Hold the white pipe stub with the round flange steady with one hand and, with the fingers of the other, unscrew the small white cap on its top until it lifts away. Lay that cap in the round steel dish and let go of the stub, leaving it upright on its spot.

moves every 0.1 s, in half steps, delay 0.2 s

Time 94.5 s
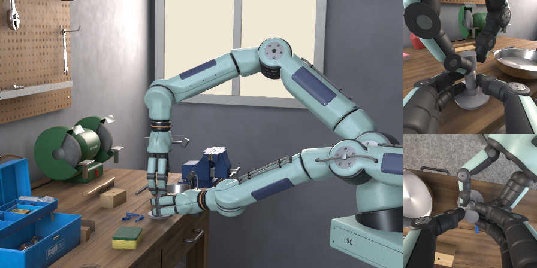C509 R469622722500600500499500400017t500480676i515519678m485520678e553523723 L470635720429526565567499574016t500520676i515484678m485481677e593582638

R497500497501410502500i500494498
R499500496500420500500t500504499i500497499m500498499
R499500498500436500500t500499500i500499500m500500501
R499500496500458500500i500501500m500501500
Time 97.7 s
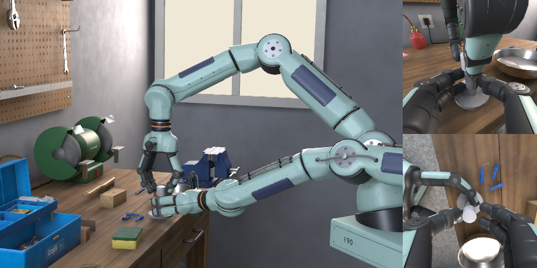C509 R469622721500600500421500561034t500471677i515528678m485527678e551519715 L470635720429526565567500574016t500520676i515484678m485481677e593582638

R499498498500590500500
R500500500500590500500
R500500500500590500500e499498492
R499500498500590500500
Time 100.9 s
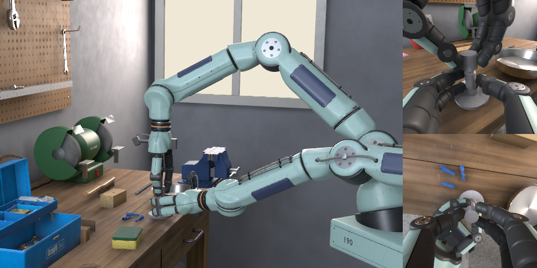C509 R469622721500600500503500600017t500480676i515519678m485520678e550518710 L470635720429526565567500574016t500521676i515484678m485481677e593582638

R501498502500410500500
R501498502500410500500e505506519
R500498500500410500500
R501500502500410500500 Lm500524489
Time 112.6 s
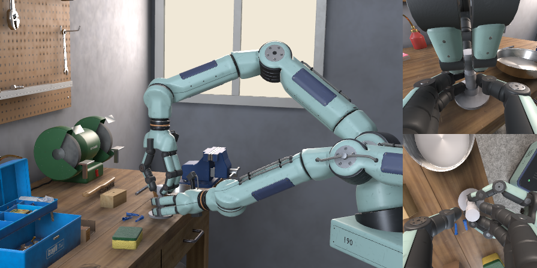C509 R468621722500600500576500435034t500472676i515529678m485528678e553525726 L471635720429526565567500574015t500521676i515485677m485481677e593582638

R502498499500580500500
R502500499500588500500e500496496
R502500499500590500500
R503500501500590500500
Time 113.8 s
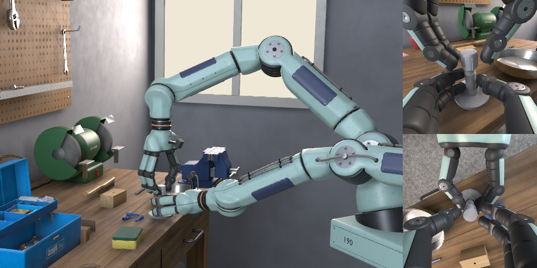C509 R469621722500600500419500441034t500471676i515528678m485528678e553521719 L470635720429526565567500574015t500521676i515485677m485481677e593582638

R499498498500590500500
R499498498500590500500
R499498498500590500500
R499500498500590500500
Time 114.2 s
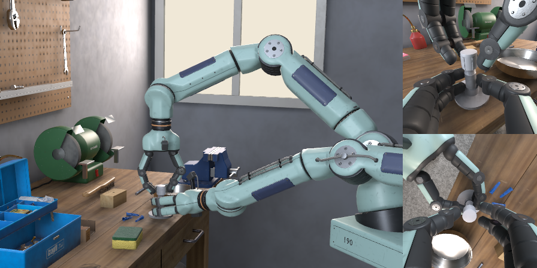C509 R469621722500600500400500502034t500471676i515528678m485528678e552520717 L471635720429526565567500574015t500521676i515485677m485481677e593582638

R500500500500590500500
R499500498500590500500e500496494
R499498498500590500500
R499500498500590500500
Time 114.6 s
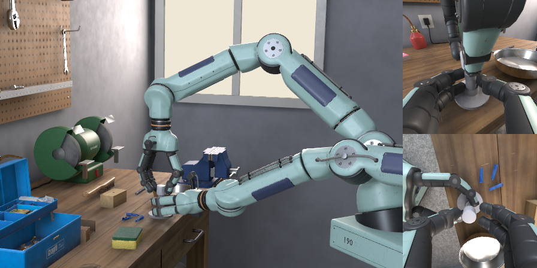C509 R469621722500600500422500563034t500471676i515528678m485528678e551519714 L471635720429526565567500574015t500521676i515485677m485481677e593582638

R499500498500590500500
R500500500500592500500
R500498500500590500500
R499498498500590500500
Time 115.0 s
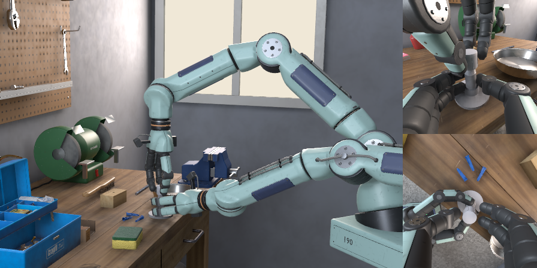C509 R469621721500600500476500597034t500471676i515528678m485528678e551518712 L470635720429526565567500574015t500521676i515485677m485481677e593582638

R498500501500590500500e498498490
R498500501502590499500
R498500501502590499500
R499498498500590500500
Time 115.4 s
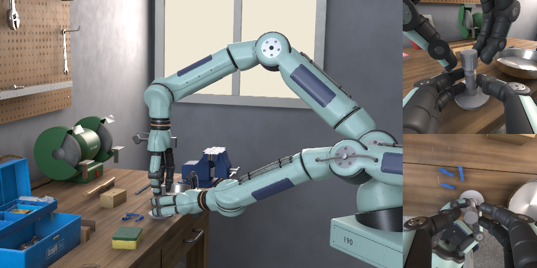C509 R469621722500600499540500591034t500471676i515528678m485528678e550517709 L471635720429526565567500574015t500521676i515485677m485481677e593582638

R500500500500590500500t500501500m500499500
R501500502500590500500t500505500i500496500m500495500e498498490
R498500501500588500500
R501498502500576500500t500505500i500496500m500495500
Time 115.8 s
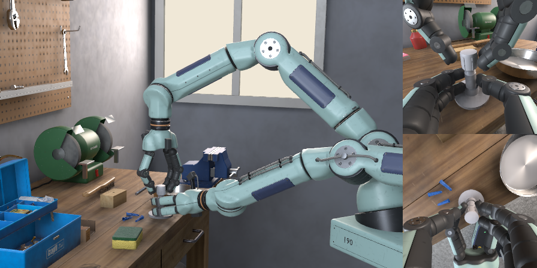C509 R469621721500600500588500548033t500472676i515528678m485527678e549517706 L471635720429526565567500574015t500521676i515485677m485481677e593582638

R500498500500558500500t500505500i500496500m500495500
R500500500502534499500t500505500i500496500m500495500
Rt500505500i500496500m500499500
R500500500500502500500t500505500i500496500
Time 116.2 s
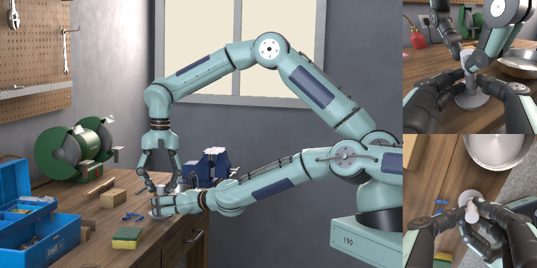C509 R468621722500600499600500501022t500478676i515523678m485522678e548517704 L470635720429526565567500574015t500521676i515485677m485481677e593582638

Rt500502499i500499500m500496499
Rt500504498i500497499m500493498
R500500500500488500500t500505497i500496498m500492497
R500500500500468500500t500506498i500495498m500493498
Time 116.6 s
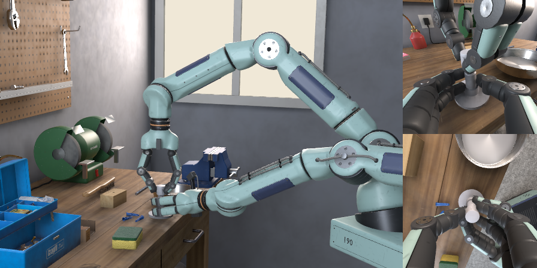C509 R468621722500600500600500498019t500480677i515521678m485522679e548517704 L471635720429526565567500574015t500521676i515485677m485481677e593582638

R500500500500446500500
R502498499501426502500
R501498497501414502500t500507498i500495499m500493498
R501498497500410500500m500492498e506504521
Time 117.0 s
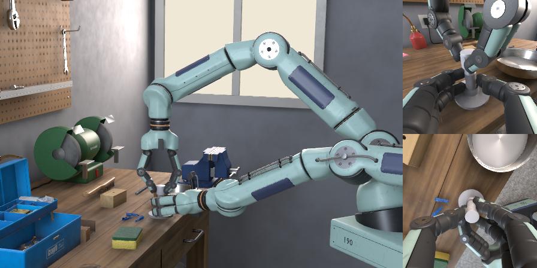C509 R468621722500600500597500525017t500481676i515521678m485520678e549517705 L470635720429526565567500574015t500521677i515485677m485481677e593582638

R500500500500410500500t500509497i500494499
R501500502500410500500i500494498
R502498499500408500500
R502500499500408500500
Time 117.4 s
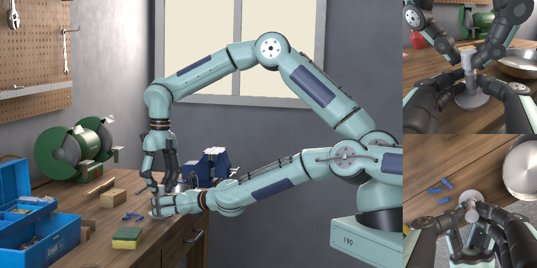C509 R469621721500600500562500579017t500481677i515520678m485520678e550517709 L470635720429526565567500574016t500521677i515485677m485481677e593582638

R500500500500410500500
R501498502500410500500
R501500502500410500500
R501500502500410500500
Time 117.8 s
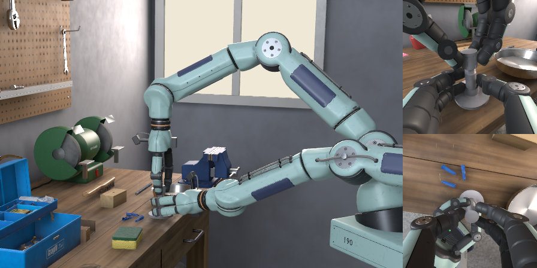C509 R469621721500600500501500600017t500481677i515519678m485520678e551518711 L470635720429526565567500574016t500521677i515485677m485481677e593582638

R501500502500410500500e505506519
R501500502500410500500
R501500502500410500500
R498500501501408502500
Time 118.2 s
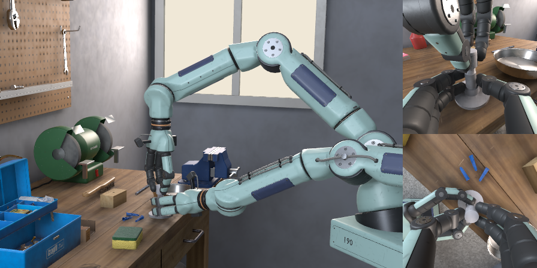C509 R469621721500600500440500580017t500480677i515519677m485520678e552519714 L470635720429526565567500574016t500521677i515485677m485482677e593582638

R498500501499408503500
R499500503498410501500
R499500503500410500500
R496500501500410500500
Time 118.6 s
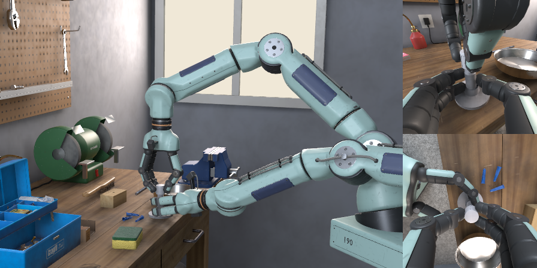C509 R470621722500600500404500527017t500480677i515519677m485519678e553519717 L470635720429526565567499574016t500521677i515484677m485482677e593582638

R498500501500410500500e502510516
R496500501501410502500
R496500501501410502500
R497500499500408500500
